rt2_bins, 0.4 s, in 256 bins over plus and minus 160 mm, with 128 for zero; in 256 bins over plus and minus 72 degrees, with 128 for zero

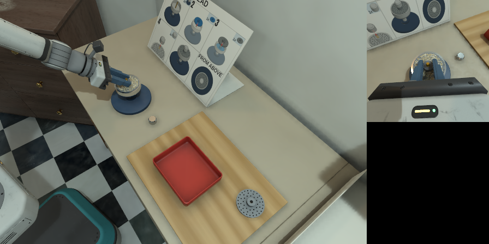R 615 -69 102, 61 -43 -67, -58 -82 0, 22. Camera 279 -572 709, 44 33 -83, 61 -79 1

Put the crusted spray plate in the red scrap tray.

0 128 128 151 128 128 128 254
